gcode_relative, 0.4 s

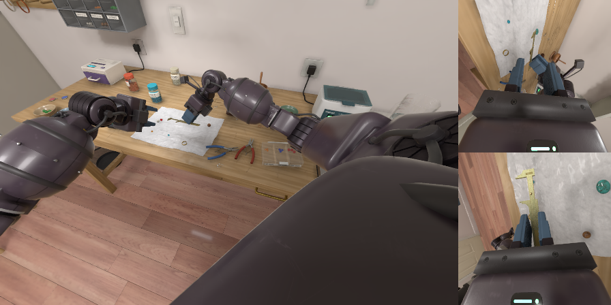R 730 -262 92, 29 56 -78, 49 -78 -38, 15. L 735 -132 160, 38 -67 -64, 32 -55 77, 36. Camera 215 -49 502, 52 -41 -75, -62 -78 0

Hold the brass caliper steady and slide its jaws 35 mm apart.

T1 G91 G1 X23.9 Y6.8 Z-35.5 A-13.8 B-8.2 C2.9 S8.8
T2 G91 G1 X-5.7 Y10.0 Z9.4
